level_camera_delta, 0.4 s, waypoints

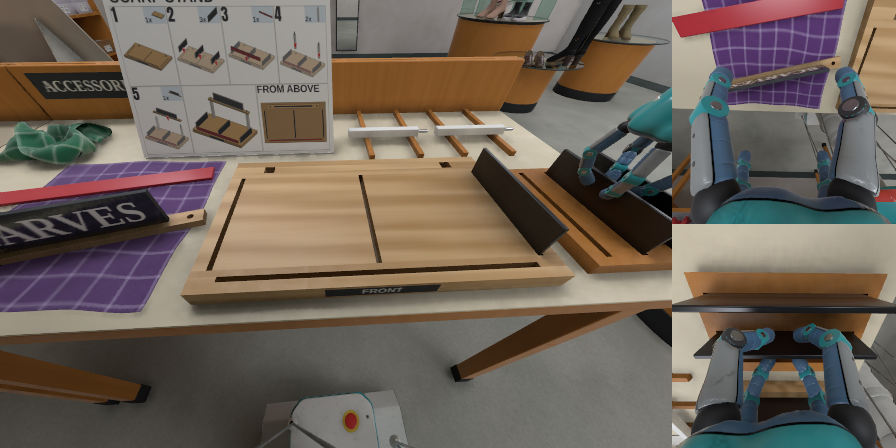R 413 205 273, 1 100 0, -66 1 -75, 32, tips 0 -23 123, 23 0 123, 0 23 123, -23 0 123. L -366 17 210, 0 100 0, 64 0 77, 126, tips 0 73 123, 73 0 123, 0 -73 123, -73 0 123. Base. Head -5 47. Camera 268, 0 73 68, 100 0 0

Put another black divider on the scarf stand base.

R500510500500500500499t500500500i500500500m500500500r500500500 L500500500 B500500500
